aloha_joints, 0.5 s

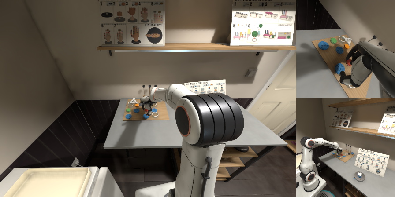R joints 0 9 112 19 28 -46, 656 57 968, 3 0 -100, 96 30 2, 36, tips 22 27 165, 22 106 167, 9 62 105, -14 57 94, -31 55 85. Torso joints 469. Base. Camera 28 142 1553, 81 -14 -57, -17 -99 0
[0.008, 0.159, 1.947, 0.333, 0.494, -0.795, 0.26, 0.022, 0.027, 0.165, 0.022, 0.106, 0.167, 0.009, 0.062, 0.105, -0.014, 0.057, 0.094, -0.031, 0.055, 0.085, 0.469, 0.000, 0.000, 0.000]

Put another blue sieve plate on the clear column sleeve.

[0.007, 0.185, 1.976, 0.408, 0.436, -0.845, 0.24, 0.022, 0.028, 0.163, 0.022, 0.105, 0.164, 0.008, 0.062, 0.105, -0.014, 0.057, 0.094, -0.030, 0.056, 0.085, 0.469, 0.000, 0.000, 0.000]
